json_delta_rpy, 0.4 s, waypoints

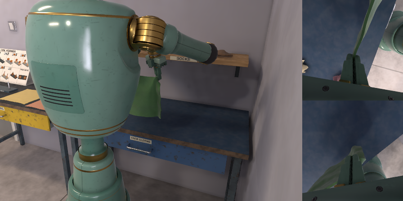R 410 -150 1062, 21 -12 -97, -48 -88 0, 3. L 409 49 1059, 14 -2 -99, -99 1 -14, 3. Base. Camera -708 -538 1390, 87 33 -36, 36 -93 2

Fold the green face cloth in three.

{"right": {"position": {"x": -0.1, "y": -0.2, "z": 0.1}, "rotation": {"roll": -0.2, "pitch": 0.0, "yaw": 0.3}, "grip": 0.00}, "left": {"position": {"x": 0.1, "y": -0.1, "z": 0.1}, "rotation": {"roll": 0.0, "pitch": 0.0, "yaw": -0.1}, "grip": 0.00}, "base": {"forward": -0.1, "left": -0.1, "turn_left": 0.0}}
